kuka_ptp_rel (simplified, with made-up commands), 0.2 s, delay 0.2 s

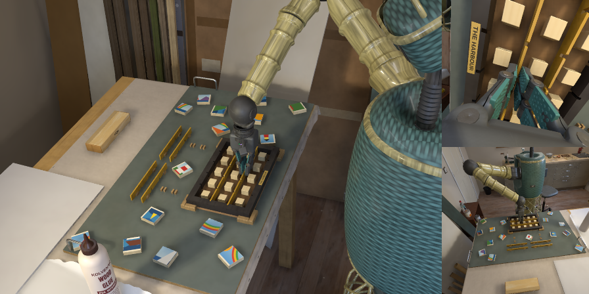R joints 125 44 40 130 -85 -57 -17, 555 -190 970, 0 0 -100, 100 2 0, 8. Torso joints 716. Base. Camera 86 961 2073, 34 -70 -63, -92 -38 -8

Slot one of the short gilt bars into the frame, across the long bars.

PTP_REL {A1 1.58, A2 0.24, A3 0.45, A4 -0.01, A5 2.07, A6 -0.94, A7 -1.11}
GRIP(21.9)
